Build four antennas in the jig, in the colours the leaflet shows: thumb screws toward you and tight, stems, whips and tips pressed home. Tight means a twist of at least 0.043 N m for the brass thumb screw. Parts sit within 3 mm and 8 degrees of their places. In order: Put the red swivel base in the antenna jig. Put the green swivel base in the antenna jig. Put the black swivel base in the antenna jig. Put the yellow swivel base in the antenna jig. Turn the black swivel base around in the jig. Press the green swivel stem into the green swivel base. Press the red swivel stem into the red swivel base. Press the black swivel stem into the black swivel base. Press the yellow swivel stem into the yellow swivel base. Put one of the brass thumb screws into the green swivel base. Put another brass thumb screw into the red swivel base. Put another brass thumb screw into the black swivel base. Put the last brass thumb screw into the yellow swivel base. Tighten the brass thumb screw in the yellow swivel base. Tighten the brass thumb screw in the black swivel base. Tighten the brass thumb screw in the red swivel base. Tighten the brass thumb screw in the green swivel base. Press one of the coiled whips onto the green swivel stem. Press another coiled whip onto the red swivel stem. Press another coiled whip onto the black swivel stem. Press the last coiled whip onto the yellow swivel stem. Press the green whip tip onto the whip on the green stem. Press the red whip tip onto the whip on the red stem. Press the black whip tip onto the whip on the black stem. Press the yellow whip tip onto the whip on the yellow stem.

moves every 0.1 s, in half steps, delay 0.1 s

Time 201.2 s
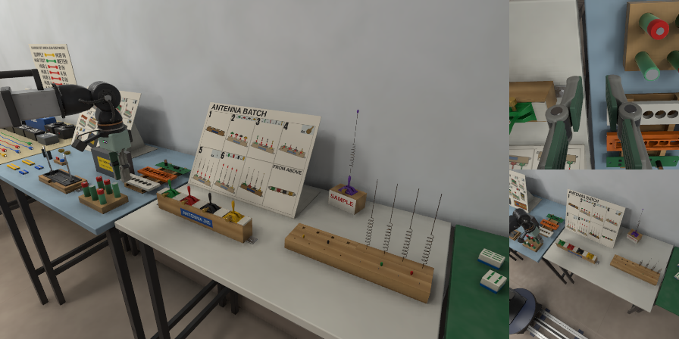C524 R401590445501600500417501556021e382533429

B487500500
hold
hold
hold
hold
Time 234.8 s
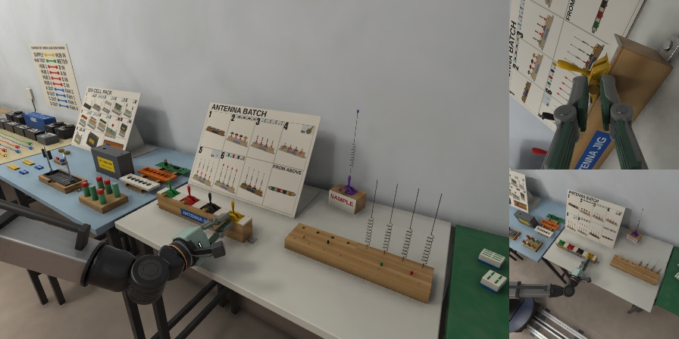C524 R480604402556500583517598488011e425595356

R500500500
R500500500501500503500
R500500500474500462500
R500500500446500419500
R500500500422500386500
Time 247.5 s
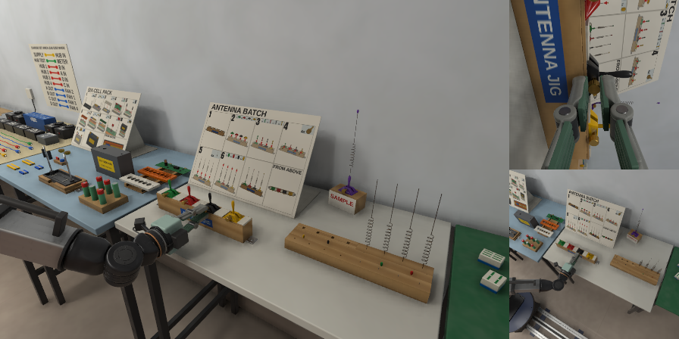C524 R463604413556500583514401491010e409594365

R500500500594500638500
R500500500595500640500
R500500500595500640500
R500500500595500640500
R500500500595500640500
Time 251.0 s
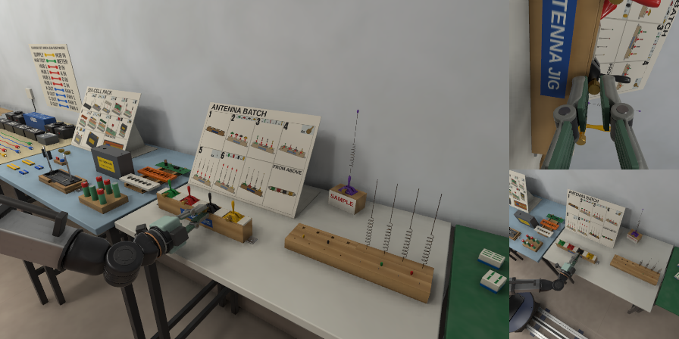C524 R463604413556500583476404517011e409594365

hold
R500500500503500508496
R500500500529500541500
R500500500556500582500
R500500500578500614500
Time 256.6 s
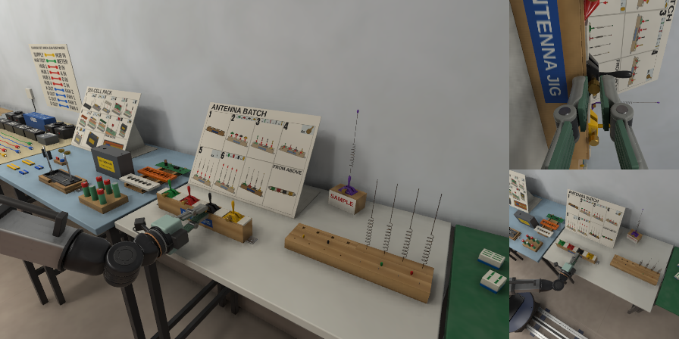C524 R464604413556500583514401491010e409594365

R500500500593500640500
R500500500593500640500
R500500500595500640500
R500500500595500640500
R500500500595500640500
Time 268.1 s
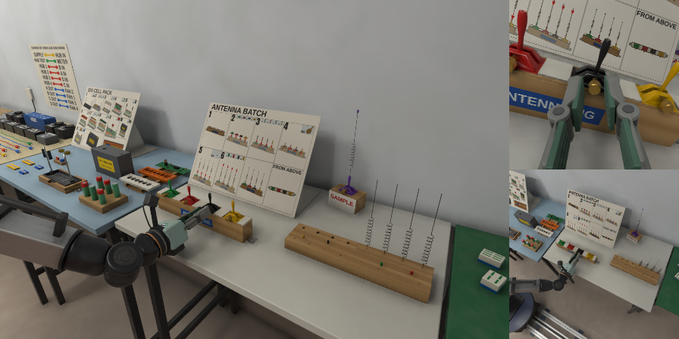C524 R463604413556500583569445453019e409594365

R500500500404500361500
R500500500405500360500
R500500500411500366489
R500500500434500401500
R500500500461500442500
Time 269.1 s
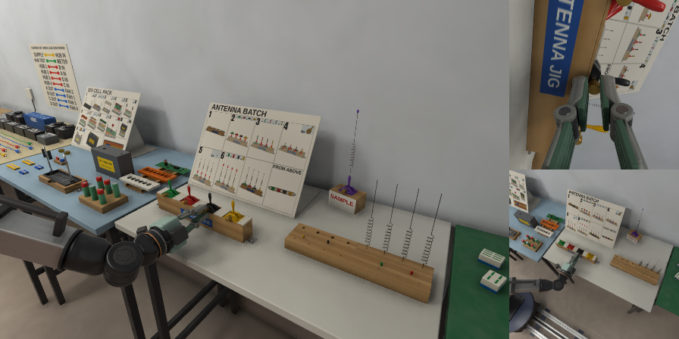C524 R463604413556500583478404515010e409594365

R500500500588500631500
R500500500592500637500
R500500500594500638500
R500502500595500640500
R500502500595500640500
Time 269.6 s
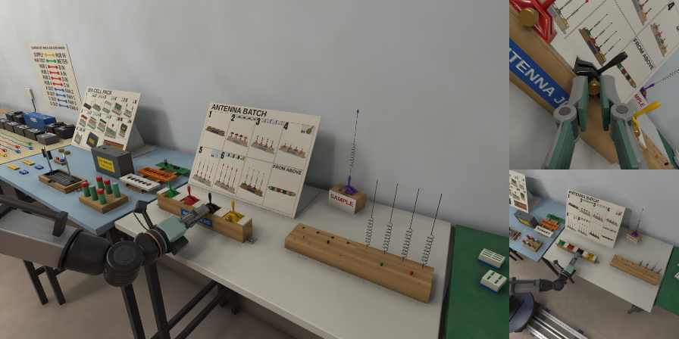C524 R463604413556500583561432459010e409594365

R500502500595500640500
R500500500593500640500
R500500500593500640500
R500500500595500640500
R500500500595500640500
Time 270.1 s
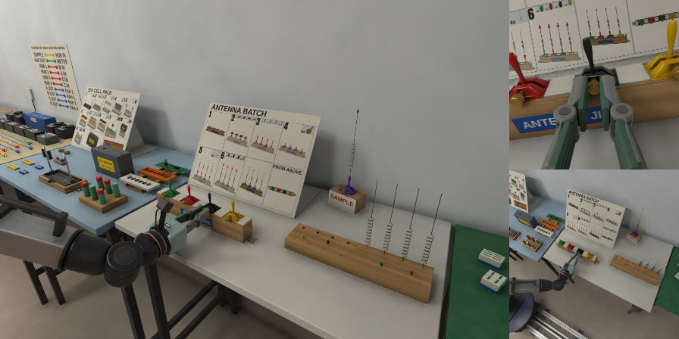C524 R464604413556500583580526446010e409594365

R500500500595500640500
R500500500595500640500
R500500500590500632500
R500500500566500599500
R500500500539500558500
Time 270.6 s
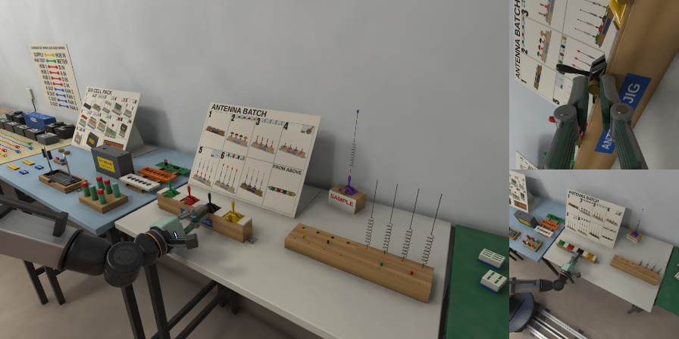C524 R464604413556500583507600495010e409594365

hold
hold
hold
hold
R500500500500500500510
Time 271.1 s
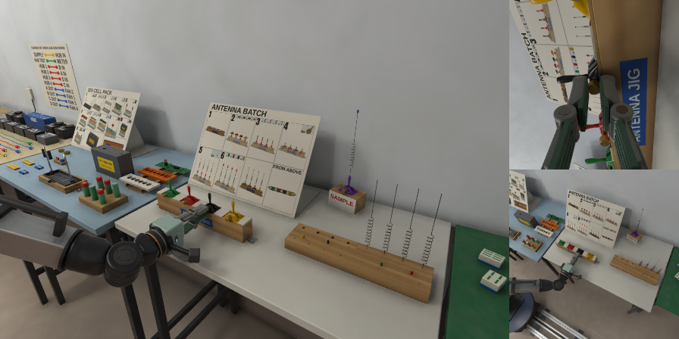C524 R464604413556500583490599507010e409594365

R500500500500500500509
hold
hold
R500500500496500494500
R500500500474500462500
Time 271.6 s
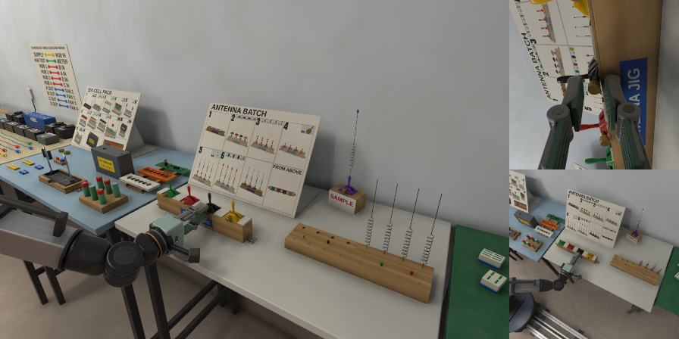C524 R464604413556500583490599507019e409594365

R500500500449500426500
R500500500429500395500
R500500500420500381500
R500500500416500375500
R500500500414500374500
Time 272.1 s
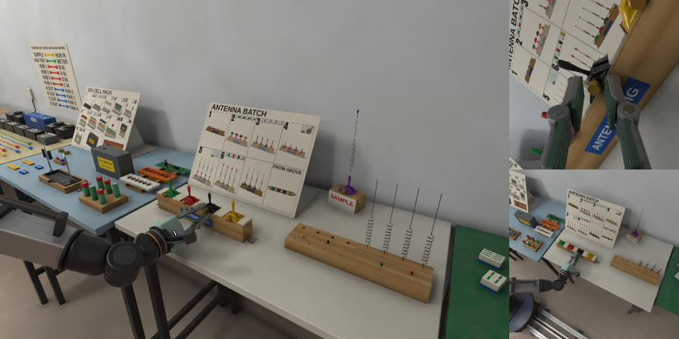C524 R464604413556500583542587472019e409594365

R500500500414500374500
R500500500414500374500
R500500500414500374500
R500500500414500374500
R500500500414500374500
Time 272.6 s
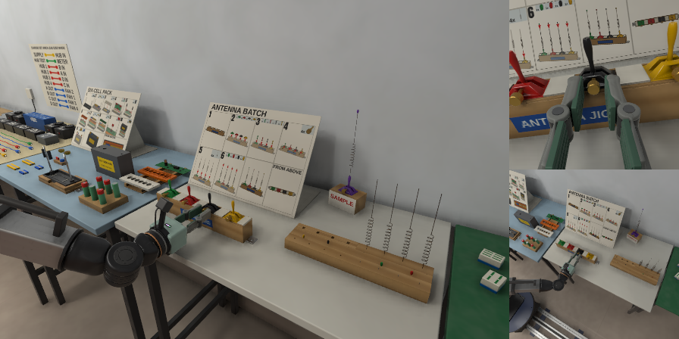C524 R464604413556500583583493444019e409594365

R500500500412500373500
R500500500413500371500
R500500500413500371500
R500500500414498374500
R500500500418500380488
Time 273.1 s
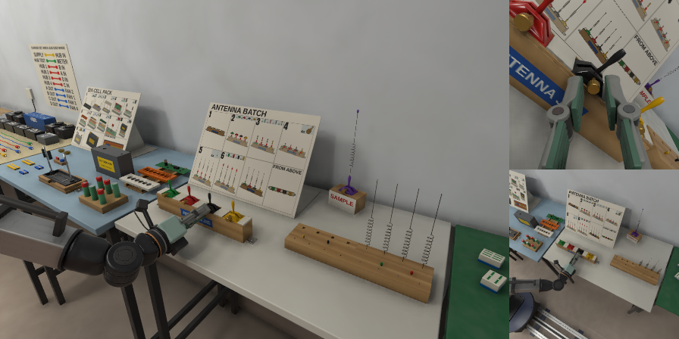C524 R464604413556500583538411474019e409594365

R500500500438500411500
R500500500463500447500
hold
R500500500499500497500
R500500500528500539500
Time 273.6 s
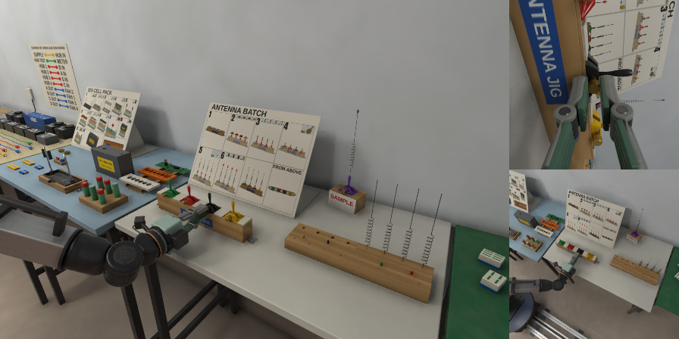C524 R464604413556500583501400500010e409594365

R500500500556500582496
R500500500578500614500
R499500502588500631500
R499500502592500637500
R500500500594500638500
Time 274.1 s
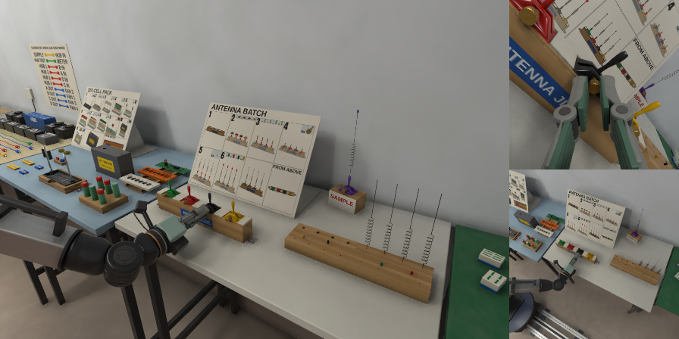C524 R464604413556500583561432459010e409594365

R500500500596500639500
R500500500596500639500
R500500500595500640500
R500500500595500640500
R500500500595500640500
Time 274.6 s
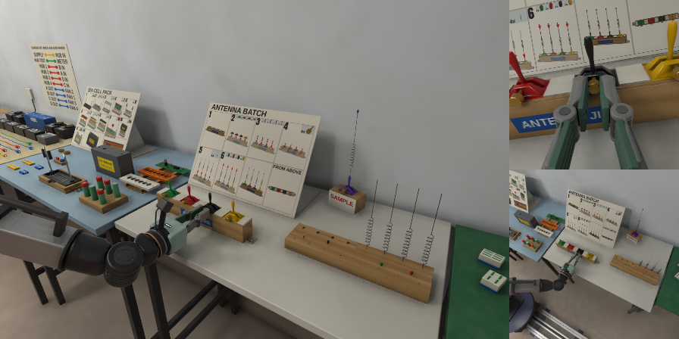C524 R464604413556500583577536448010e409594365

R500500500595500640500
R500500500595500640500
R500500500590500632510
R500500500566500599509
R500500500539500558500
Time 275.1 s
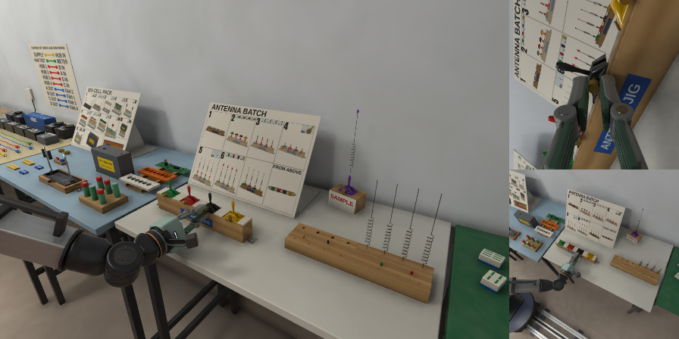C524 R464604413556500583511599493011e409594365

hold
R500500500501500503500
R500500500477500465500
R500500500449500426500
R500500500429500395500
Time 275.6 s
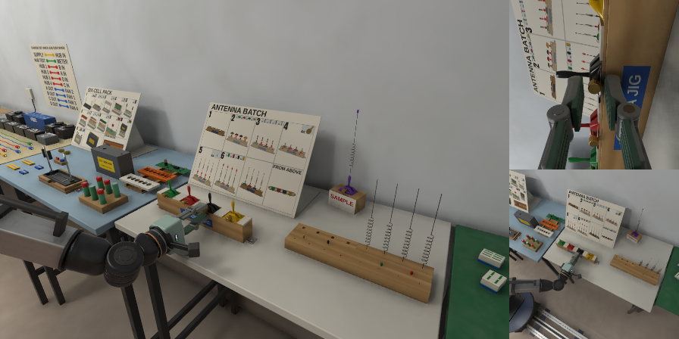C524 R464604413556500583514598490019e409594365

R500500500420500381500
R500500500415500377500
R500500500414500374500
R500500500414500374500
R500500500414500374500
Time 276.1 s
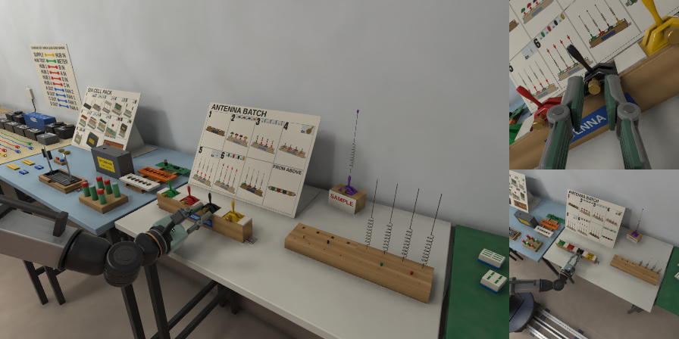C524 R464604413556500583576541449019e409594365

R500500500414500374500
R500500500414500374500
R500500500414500374500
R500500500415500372500
R500500500415500372500
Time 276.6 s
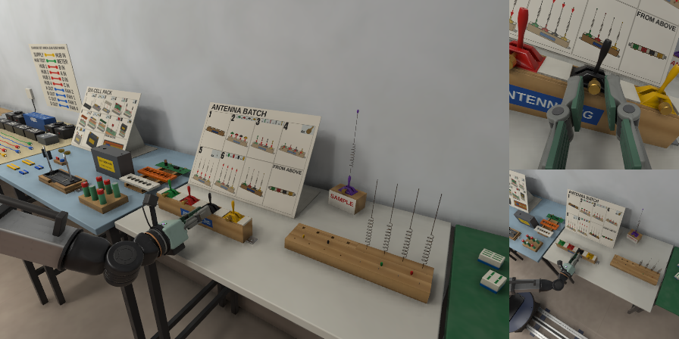C524 R464604413556500583569444453019e409594365

R500500500414500374500
R500500500412500373500
R500500500416500379487
R500500500438500411500
R500500500465500448500
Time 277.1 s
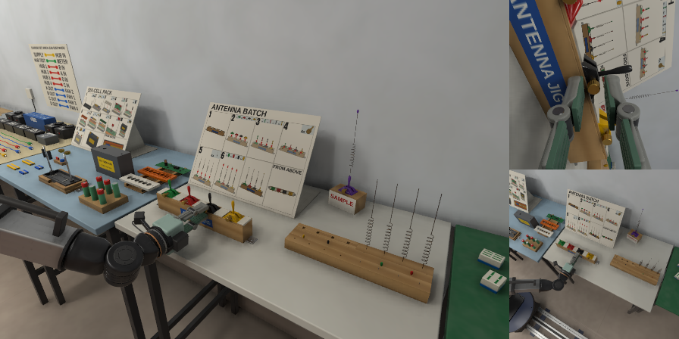C524 R464604413556500583501400500011e409594365

hold
R500502500499500497500
R500502500525500535500
R500500500552500576500
R500500500572500608500
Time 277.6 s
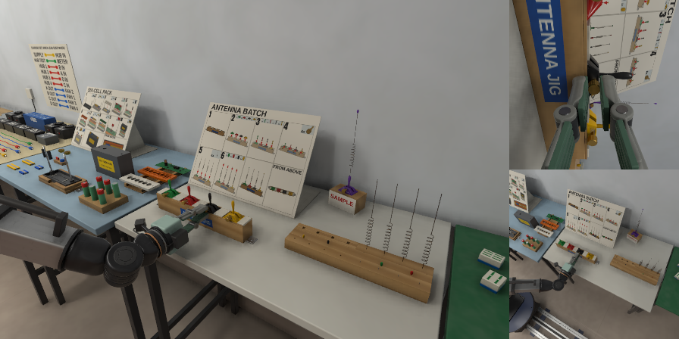C524 R464604413556500583505400496010e409594365

R500500500583500623500
R500500500587500629500
R500500500588500631500
R500500500588500631500
R500500500585500623500
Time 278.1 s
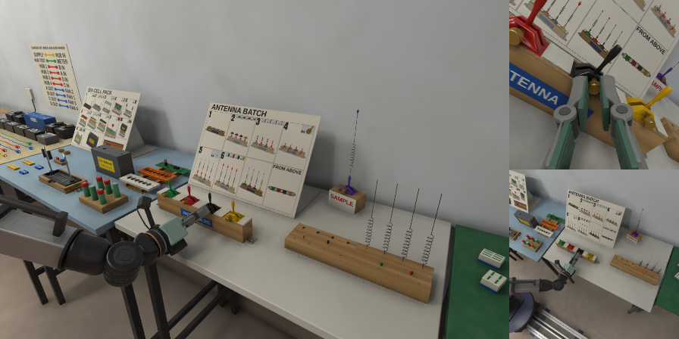C524 R464604413556500583573452451010e409594365

R500500500563500591500
R500500500538500556500
hold
hold
hold
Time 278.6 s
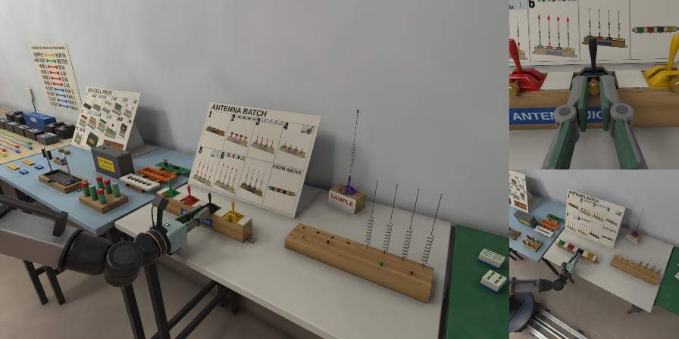C524 R464604413556500583583500444010e409594365

hold
R500500500507500509500
R500502500515500521500
R500502500522500532500
R500502500525500535500
R500500500524500537500
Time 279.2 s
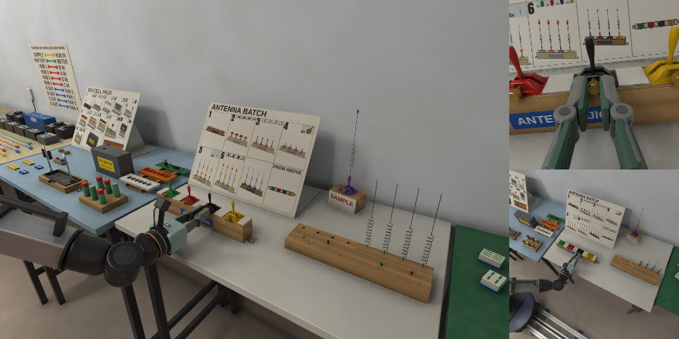C524 R464604413556500583582513444010e409594365

R500500500524500537500
R500500500524500537500
R500500500526500538500
R500500500526500538500
R500500500526500538500
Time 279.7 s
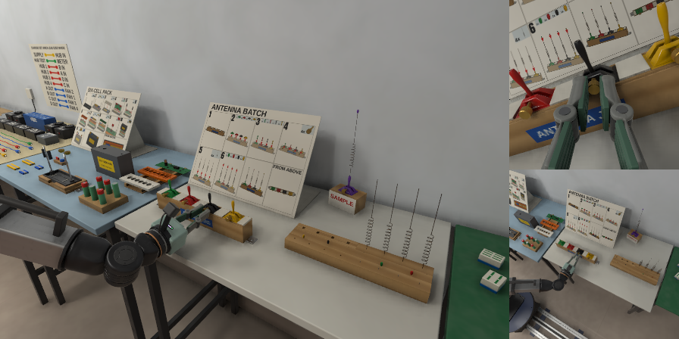C524 R464604413556500583575542449010e409594365

R500500500525500535500
R500500500525500535500
R500502500524500537500
R500502500526500538500
R500502500526500538500
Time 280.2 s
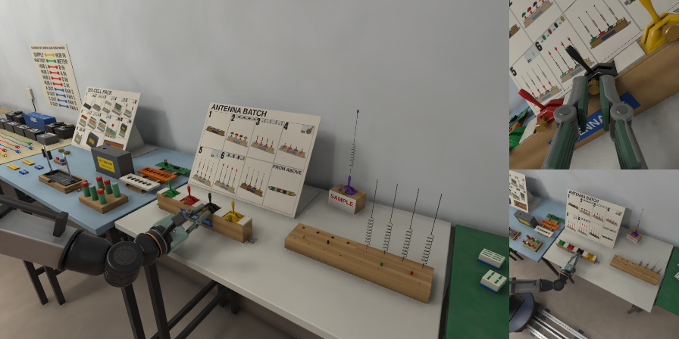C524 R464604413556500583562567458010e409594365

R500502500526500538500
R500500500524500537500
R500500500524500537500
R500502500520500531500
R500502500515500523500
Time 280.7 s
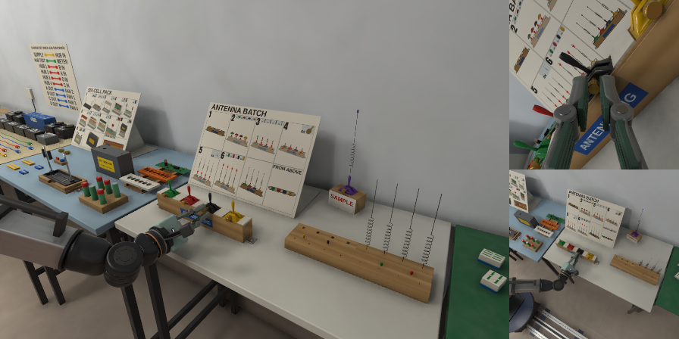C524 R464604413556500583542586472010e409594365

R500502500511500517500
R500502500509500514500
R500500500500500500500
hold
hold
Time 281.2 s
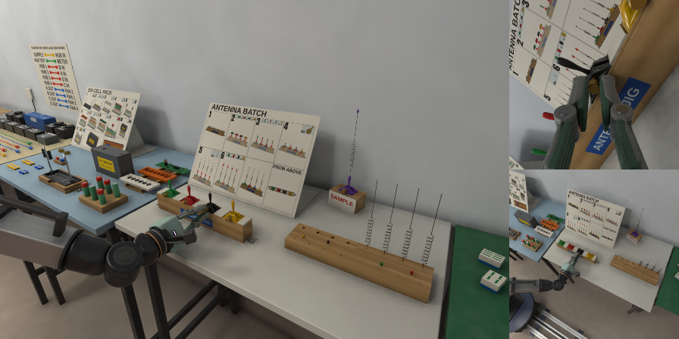C524 R464604413556499583535591477010e409594365

hold
hold
R500500500503500508500
R500500500509500514500
R500502500515500523500
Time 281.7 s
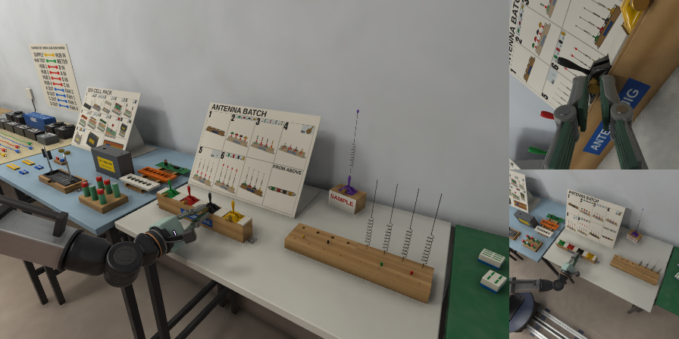C524 R464604413556500583536590476010e409594365

R500502500517500524500
R500502500514500520500
hold
hold
hold
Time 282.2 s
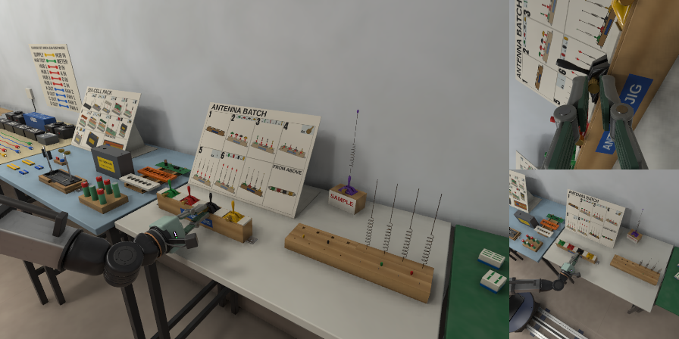C524 R464604413556499583524596485010e409594365

hold
R500500500500500500500
hold
hold
hold
R500502500500500500513
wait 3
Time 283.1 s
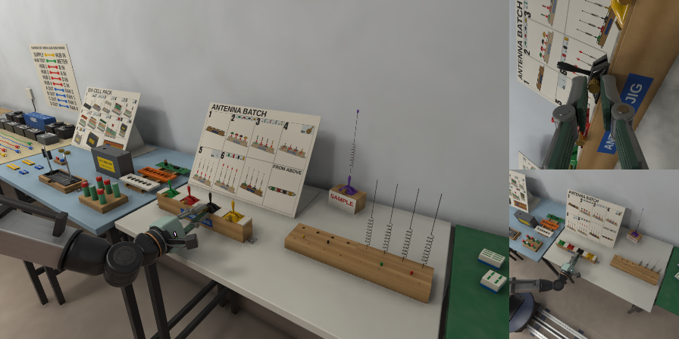C524 R464604413556499583523596485018e409594365

hold
hold
R492502488496500499500
R480502479491500490500
R463502475478500470500
R447502481461500446500
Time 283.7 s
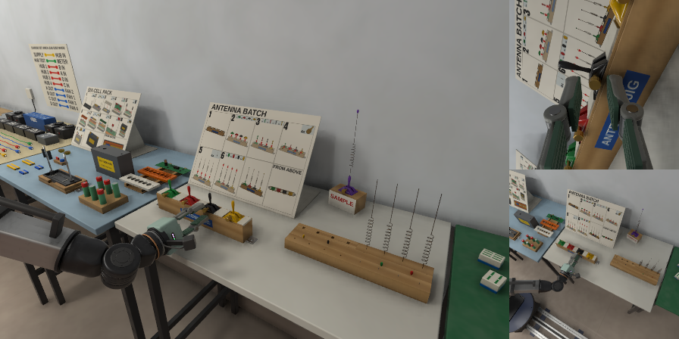C524 R462604411556500583526595483024e408594364

R438500493447500426500
R435500507438500411500
R438498516434500405500
R440498526433500403500
R448498535436500406500
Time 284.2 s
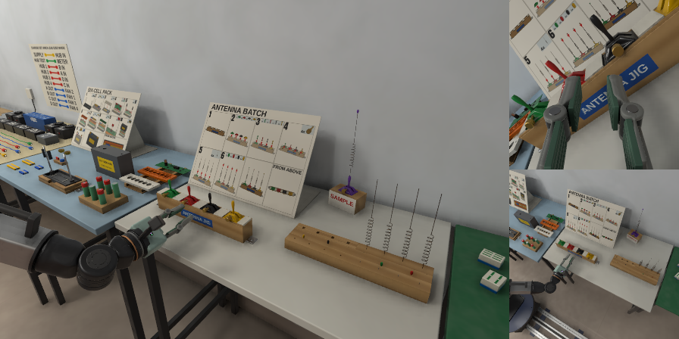C524 R451604411557501582566559454024e397593363

R455500543441500415500
R474500545453500432500
R491500539467500453500
R502500529
hold
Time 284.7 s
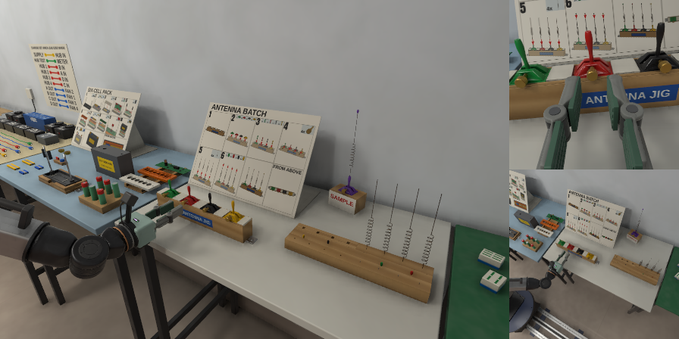C524 R444604419557500582582504443024e390592369

hold
hold
hold
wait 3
R504500506477498465500
R508500512452498430500
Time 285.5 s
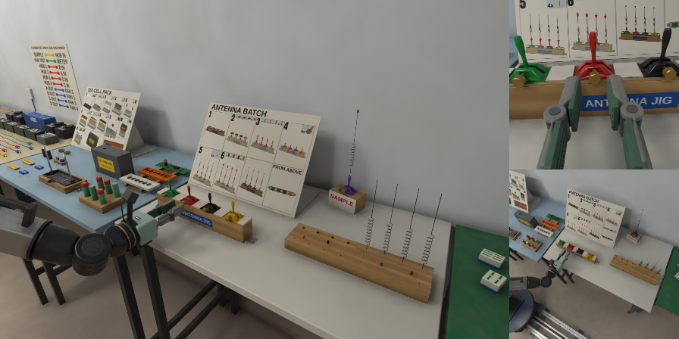C524 R445604420557501582582500443024e390592371

R511500515434498401500
R511502515425498389500
R510502513424498386500
R508502512422500386500
R507500509422500386500
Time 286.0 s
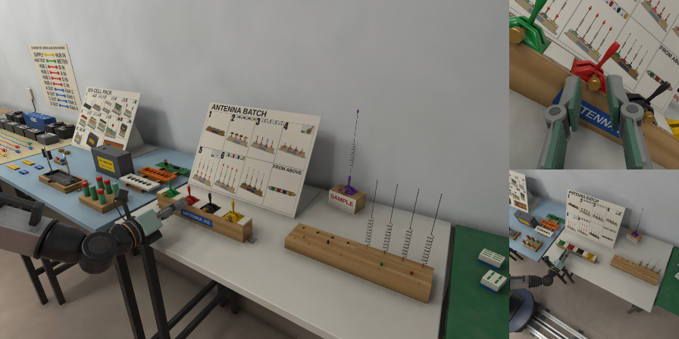C524 R447604423556500583559430460023e392593373

R505500509422500386500
R504500506422500386500
R503500503425500391484
R503500503444500418500
R502500501
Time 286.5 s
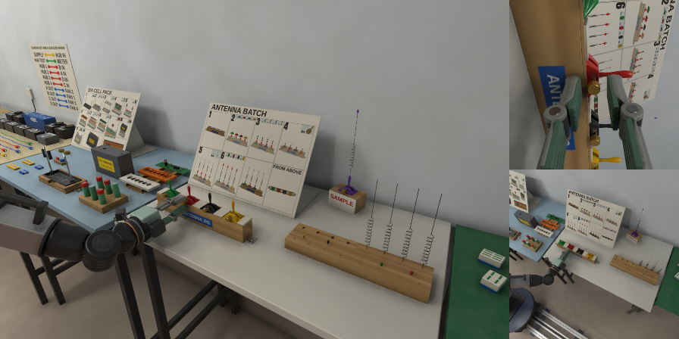C524 R447604424556500583491401506023e394593374

hold
hold
hold
hold
hold
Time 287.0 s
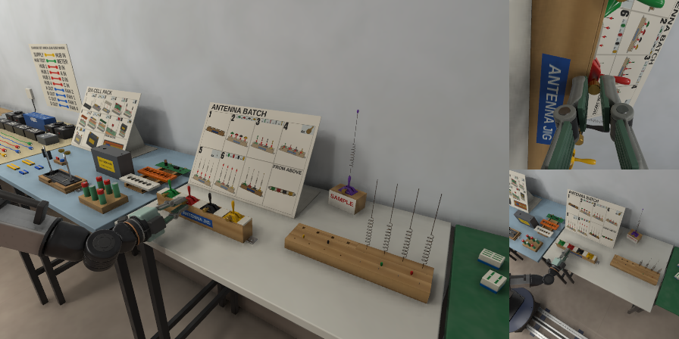C524 R448604424556500583477404515011e394593374

R500500500504500506500
R500500500527500541496
R500500500554500581500
R500500500578500614500
R500500500588500631500
R500500500592500637500
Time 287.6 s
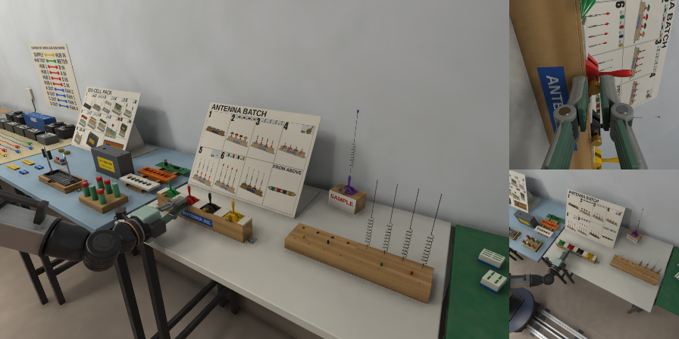C524 R448604424556500583509401494010e394593374

R500500500595500640500
R500500500595500640500
R500500500595500640500
R500500500595500640500
R500500500595500640500
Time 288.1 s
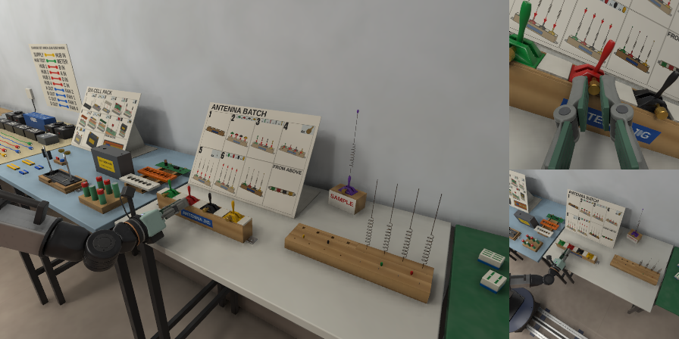C524 R448604424556500583578465448010e394593374

R500500500595500640500
R500500500593500640500
R500500500593500640500
R500500500593500640500
R500500500595502640500
